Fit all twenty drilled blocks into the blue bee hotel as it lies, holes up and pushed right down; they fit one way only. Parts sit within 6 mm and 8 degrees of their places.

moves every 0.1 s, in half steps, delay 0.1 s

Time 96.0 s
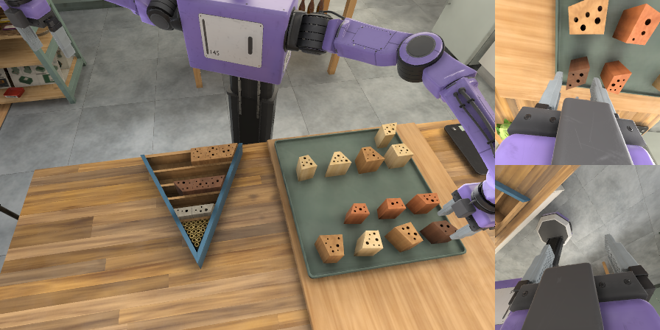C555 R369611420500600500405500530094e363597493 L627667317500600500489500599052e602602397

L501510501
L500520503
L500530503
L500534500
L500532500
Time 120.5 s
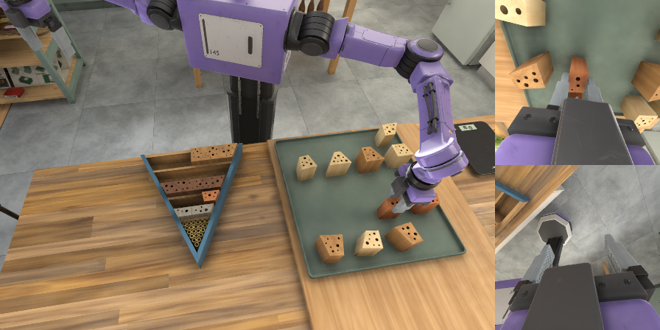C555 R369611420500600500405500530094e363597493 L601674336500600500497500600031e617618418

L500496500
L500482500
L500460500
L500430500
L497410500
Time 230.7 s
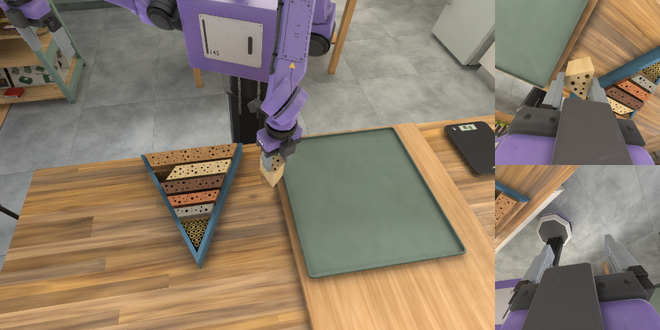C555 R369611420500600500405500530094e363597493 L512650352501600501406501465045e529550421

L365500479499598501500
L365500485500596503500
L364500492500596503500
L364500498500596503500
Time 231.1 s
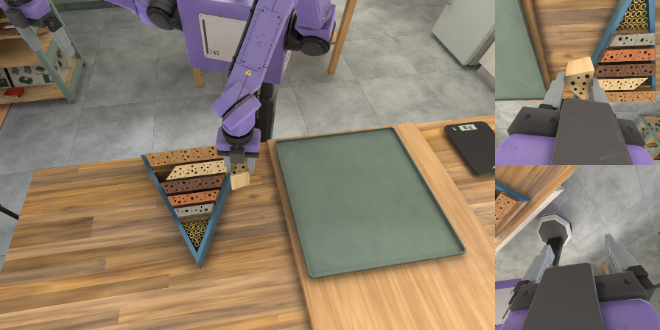C555 R369611420500600500405500530094e363597493 L488650349501600500403501522045e526555413

L364502506499596501500
L366502513499596501500
L367504525500596503500
L370504533501596501500e464552462
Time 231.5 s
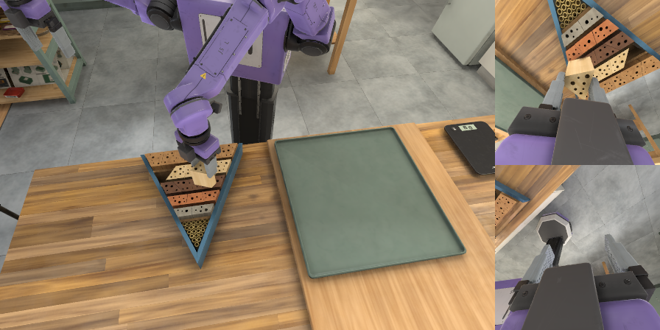C555 R369611420500600500405500530094e363597493 L465650351501600500431501573045e519563407

L373506541501592501500e468556460
L379508547500584503500e467560462
L389514548500564503500e463562469
L404520545499544501500e462562476
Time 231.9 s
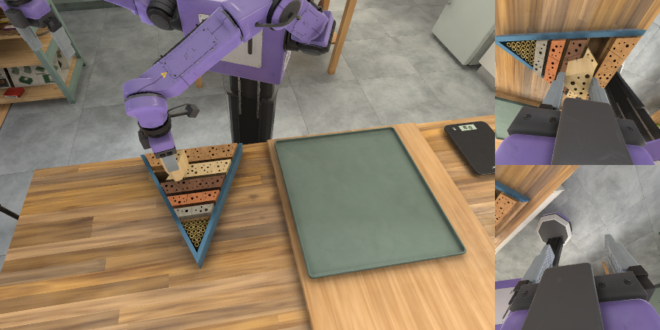C555 R369611420500600500405500530094e363597493 L444652359501600500476500597045e512573400

L432530533e471554479
L460536520e485542481
L483528509
L496514504501500501500
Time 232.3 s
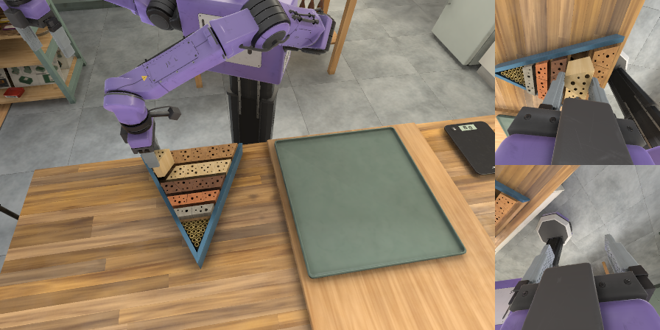C555 R369611420500600500405500530094e363597493 L434657363501600500485500599045e508581397

L501504501
hold
hold
L500506500
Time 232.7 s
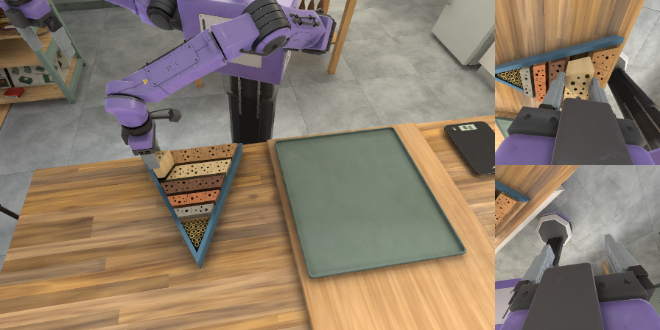C555 R369611420500600500405500530094e363597493 L434658363500600500485500599045e508582397

L500514500
L500522500
L500524500
L500524500
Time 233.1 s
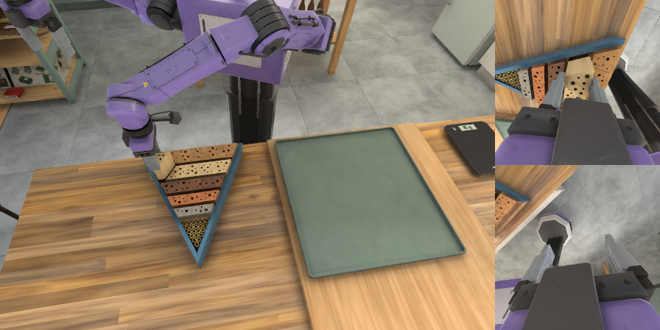C555 R369611420500600500405500530094e363597493 L434661363500600500485500599045e508583396

L500522500
L500522500
L501520501
L501520501
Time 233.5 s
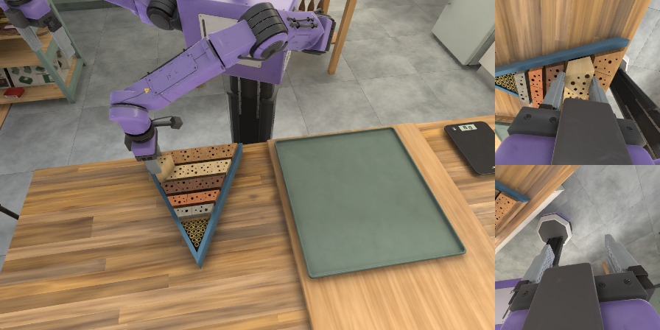C555 R369611420500600500405500530094e363597493 L434665363500600500485500599045e507585396

L500522500e507514490
L500528500e508520485
L500534500e504524484
L500538500
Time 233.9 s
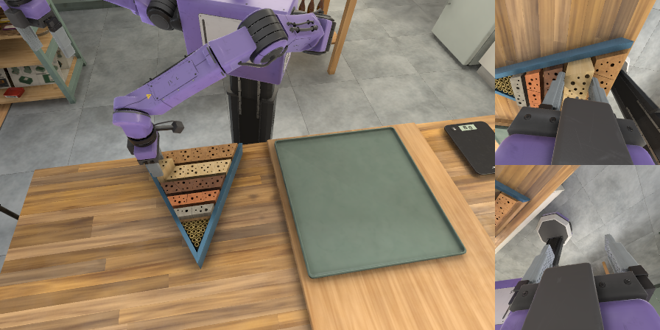C555 R369611420500600500405500530094e363597493 L434670363500600500485500599045e507588394

L500538500
L501532501
L501526501
L501516501
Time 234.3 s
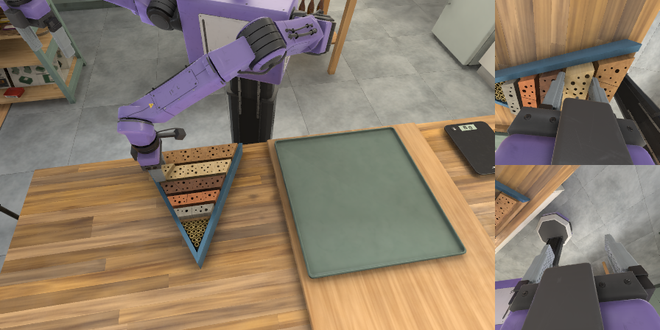C555 R369611420500600500405500530094e363597493 L434676363500600500485500599045e507591393

hold
hold
hold
L500500500500500500510
L500500500500500500507
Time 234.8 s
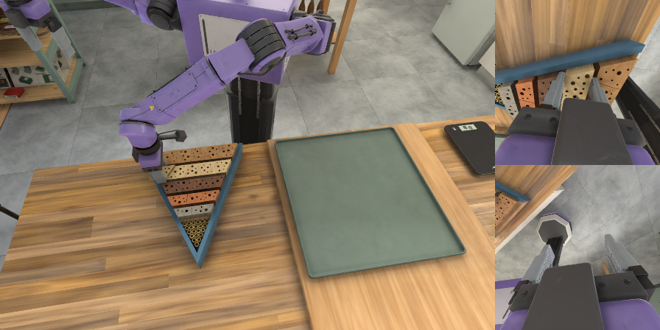C555 R369611420500600500405500530094e363597493 L434677363500600500485500599045e506591393

hold
hold
L500498500
L500490500
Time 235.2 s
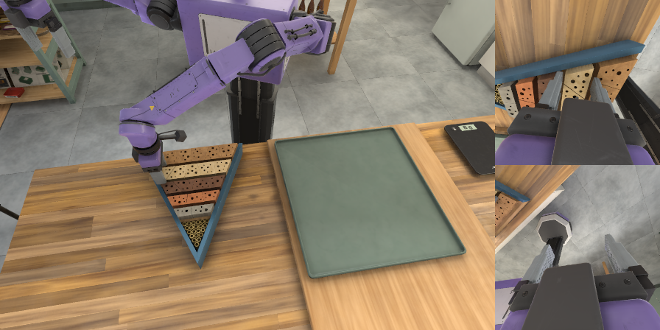C555 R369611420500600500405500530094e363597493 L434677363500600500485500599052e506591393

L500482500
L503482500
L503488500500500500474
L500502500
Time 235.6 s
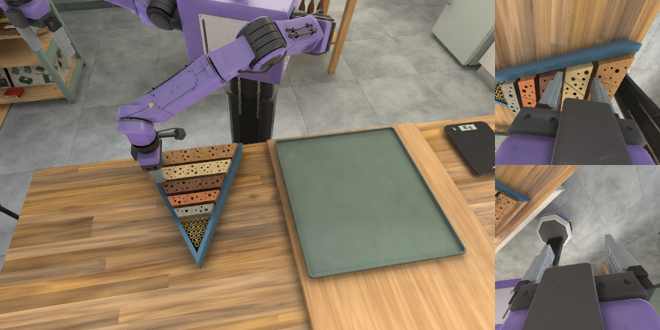C555 R369611420500600500405500530094e363597493 L434674363500600500485500599041e507590393

L500514500
L500520500
L500516500
hold
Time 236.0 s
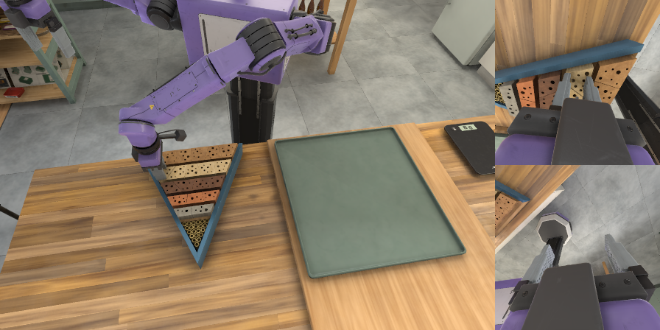C555 R369611420500600500405500530094e363597493 L434677363500600500485500599026e506591393

L500500500
L501484501
L501462501500500500540
L503432500500500500540
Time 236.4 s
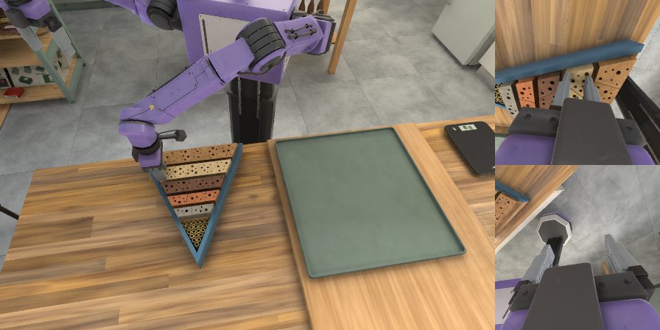C555 R369611420500600500405500530094e363597493 L434675363500600500485500599034e507590393

L510412501500500500540
L524402503500500500530
L544402508e554434503
L570416510
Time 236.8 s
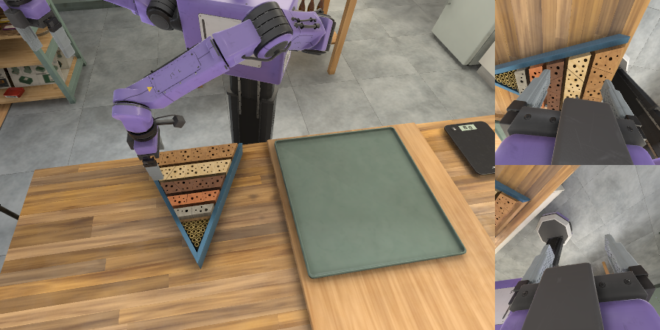C555 R369611420500600500405500530094e363597493 L438659364500600500485500599094e512580395

L594436513
L613462516
L624480518
L628492520
